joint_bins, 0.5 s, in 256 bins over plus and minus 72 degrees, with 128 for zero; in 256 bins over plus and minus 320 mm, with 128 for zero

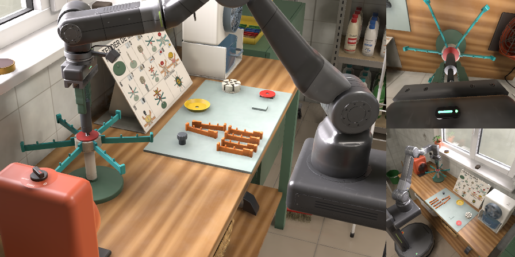R joints -25 51 47 0 81 -166, 684 215 247, 1 0 -100, -19 98 0, 27. Torso joints 537. Base. Camera 2 1255 859, 31 -82 -49, -94 -35 1

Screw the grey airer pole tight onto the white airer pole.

128 129 130 128 125 128 0 128 128 128 128
